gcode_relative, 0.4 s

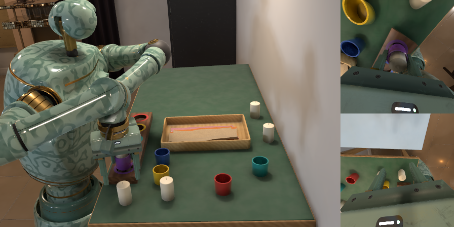R 430 -385 967, -1 -1 -100, -91 -42 1, 64. L 336 -163 870, 0 0 -100, -88 -47 0, 49. Base. Camera 743 -1031 1467, -24 87 -44, 97 23 -8

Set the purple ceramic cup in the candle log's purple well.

T2 G91 G1 X0.0 Y0.2 Z-6.5 A0.0 B0.0 C0.0 S43.6
